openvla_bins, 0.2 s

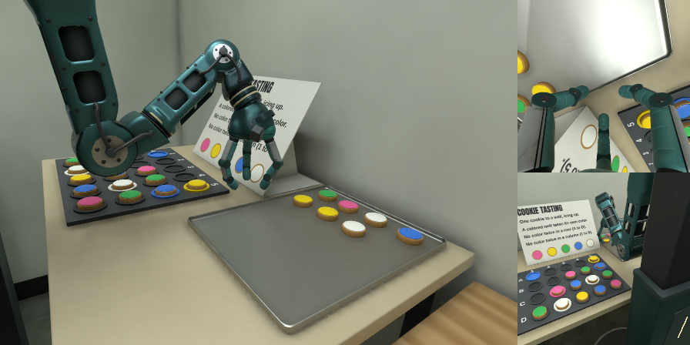R -22 15 647, -6 94 34, -92 -18 34, 53, tips 0 -35 152, 30 18 152, -30 17 152. Base. Camera 296, 5 -94 -33

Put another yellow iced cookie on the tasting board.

154 135 120 127 155 138 91 128 128 128 128 128 128 128 128 128 128 128 128
